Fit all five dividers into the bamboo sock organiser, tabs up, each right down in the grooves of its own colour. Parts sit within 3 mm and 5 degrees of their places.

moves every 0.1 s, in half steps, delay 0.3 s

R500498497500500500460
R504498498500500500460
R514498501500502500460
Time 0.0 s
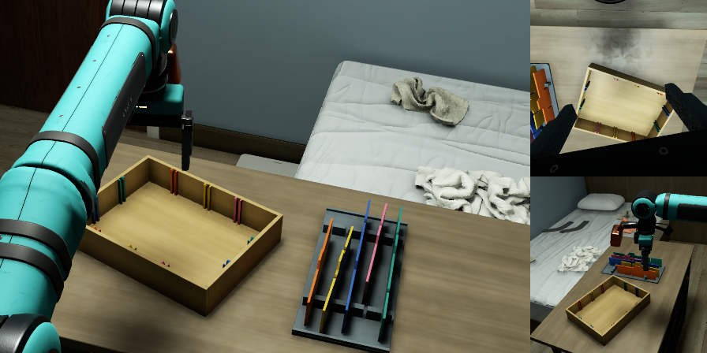C536 R467674494500600500400500500110

R539502508500504500500
R570508518500508500500
R599524523500510500460
R617546527500512500460
R624566527501512498470
R627576530501514498500
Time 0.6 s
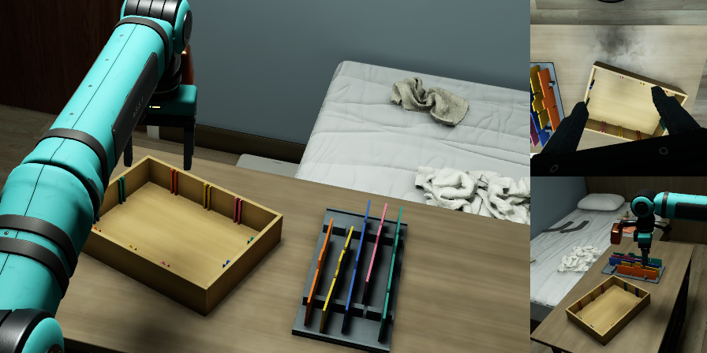C536 R474674496500600500400500503070

R627578530501514498500
R627580530501514498500
R627580530500512497500
R626580531500512497500
R626580531500512497500
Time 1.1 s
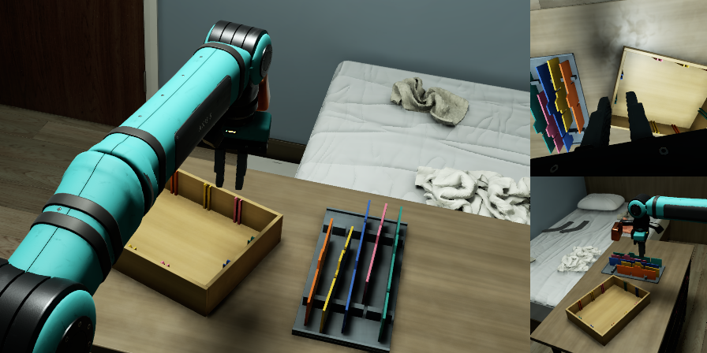C536 R503689503499600500401499513020

R624580530501514498500
R618578528501512498500
R611578527501512498500
R586576520500508497500
R554574512500506497500
